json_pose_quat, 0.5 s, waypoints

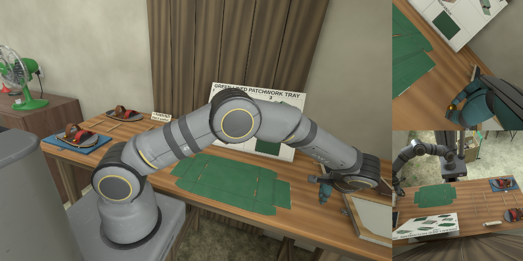R 351 -476 43, 0 -1 -100, 100 -7 0, 3, tips 13 28 104, 13 50 105, 5 38 53. Base. Camera -203 -263 486, 84 31 -45, 36 -93 3
{"arm": {"position": [0.351, -0.476, 0.043], "rotation": [0.004, 0.732, 0.682, -0.003], "gripper": 0.003, "thumb": [0.013, 0.028, 0.104], "index": [0.013, 0.050, 0.105], "middle": [0.005, 0.038, 0.053]}, "base": [0.000, 0.000, 0.000]}

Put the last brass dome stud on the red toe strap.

{"arm": {"position": [0.429, -0.317, 0.093], "rotation": [0.001, 0.628, 0.778, -0.002], "gripper": 0.000, "thumb": [0.015, 0.040, 0.100], "index": [0.015, 0.038, 0.101]}}
